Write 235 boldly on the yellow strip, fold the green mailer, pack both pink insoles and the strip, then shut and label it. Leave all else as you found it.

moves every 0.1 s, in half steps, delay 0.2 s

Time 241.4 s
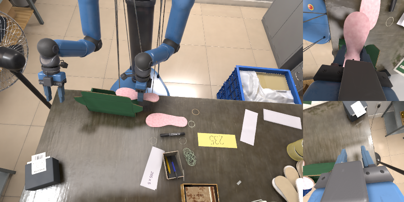C562 R400688348494582443400497506046e428689439 L492712369496598481488480403046e535690440

L390530509510500498500
L425550505510500501500
L463568503510500501500
L487574502510500501500
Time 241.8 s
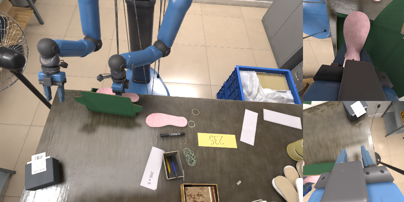C562 R400688348494582443400497506046e428689440 L466716370499599486486486402046e521686430

L497572500508500499500
L500560500506500500500
L500548500
L500538500
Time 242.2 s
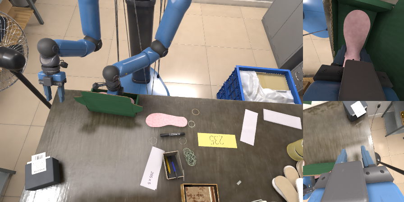C562 R400688348494582443400497506046e428689440 L462732371500600494486494401046e519685429

L500530500
L502518501
hold
hold
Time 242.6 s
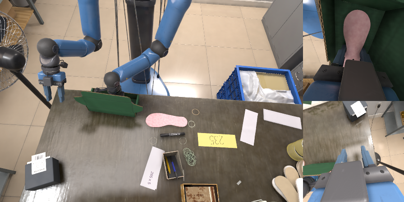C562 R400688348494582443400497506046e428689440 L461741370500600495486495401046e519685429

hold
L500500500500500500531
hold
hold
hold
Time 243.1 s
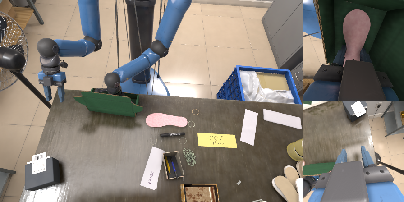C562 R400688348494582443400497506046e428689440 L462742370500600495486495401046e519685429

hold
hold
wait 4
L500488500
L500468500
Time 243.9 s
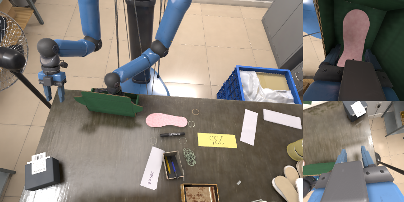C562 R400688348494582443400497506046e428689440 L462741370500600494486494401077e519685429

L500444503497500500500
L500422506490500502500
L518416510487500502500
L548424512486500501500
